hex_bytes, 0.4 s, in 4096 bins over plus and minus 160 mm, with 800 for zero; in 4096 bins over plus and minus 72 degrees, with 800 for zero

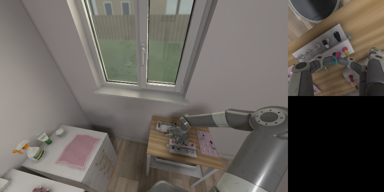R 293 825 417, -1 100 1, -72 -2 70, 11, tips 0 -20 158, 30 108 170, 0 15 159, -30 114 166. Base. Camera 891, 0 62 79, 100 0 0

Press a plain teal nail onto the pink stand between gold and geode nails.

8008017E7800800800EC48008008008008307DB80081480280081E7EF800800800
